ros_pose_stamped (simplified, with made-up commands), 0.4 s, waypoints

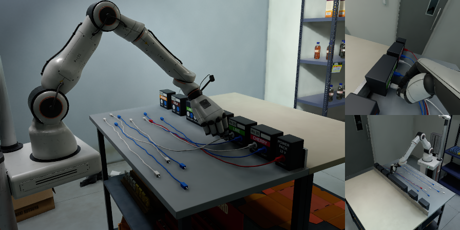R 680 -221 42, 37 -6 -93, -27 -96 -4, 0, tips 22 56 176, 25 77 179, 9 63 91, -14 58 81, -31 58 73. Base. Camera -206 -1062 492, 57 77 -28, 80 -61 -4
pose: {position: {x: 0.6802, y: -0.2211, z: 0.0421}, orientation: {x: 0.972, y: -0.137, z: 0.193, w: 0.006}}
gripper: {position: 0.0000}
thumb: {thumb_x: 0.0218, thumb_y: 0.0558, thumb_z: 0.1763}
index: {index_x: 0.0252, index_y: 0.0767, index_z: 0.1786}
middle: {middle_x: 0.0091, middle_y: 0.0626, middle_z: 0.0906}
ring: {ring_x: -0.0138, ring_y: 0.0584, ring_z: 0.0806}
little: {little_x: -0.0307, little_y: 0.0584, little_z: 0.0731}
base: {forward: 0.0000, left: 0.0000, turn_left: 0.000}

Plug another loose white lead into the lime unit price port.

pose: {position: {x: 0.6915, y: -0.2196, z: 0.0461}, orientation: {x: 0.971, y: -0.134, z: 0.197, w: 0.005}}
thumb: {thumb_x: 0.0235, thumb_y: 0.0739, thumb_z: 0.1698}
index: {index_x: 0.0272, index_y: 0.0568, index_z: 0.1705}
middle: {middle_x: 0.0091, middle_y: 0.0645, middle_z: 0.0889}
ring: {ring_x: -0.0147, ring_y: 0.0604, ring_z: 0.0799}
little: {little_x: -0.0304, little_y: 0.0589, little_z: 0.0726}
base: {forward: -0.0001, left: 0.0000, turn_left: 0.000}
